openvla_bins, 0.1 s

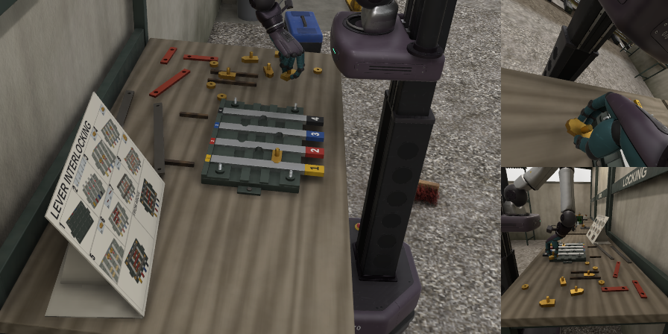R 120 -293 1831, -6 79 61, 77 42 -48, 20, tips 15 30 124, 23 65 125, 6 65 125, -10 42 57, -22 41 51. Base. Camera 951, 5 -80 -60

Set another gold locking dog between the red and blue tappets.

125 141 111 129 119 121 15 128 128 128 128 128 128 128 128 128 128 128 128 128 128 128 128 128 128
